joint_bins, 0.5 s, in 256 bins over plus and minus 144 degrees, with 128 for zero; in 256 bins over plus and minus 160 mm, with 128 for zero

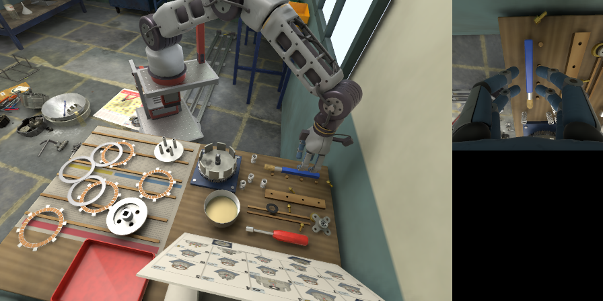R joints -22 56 61 0 62 57, 964 270 68, 0 1 -100, 82 -58 0, 27, tips 18 -21 147, 18 21 146, -18 21 146, -18 -21 146. Torso joints 391. Camera 1223 -175 626, -56 31 -77, 43 90 5

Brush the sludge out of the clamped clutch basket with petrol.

128 131 128 128 125 128 54 128 128 128 128 128 128 128 128 128 128 128 128 128
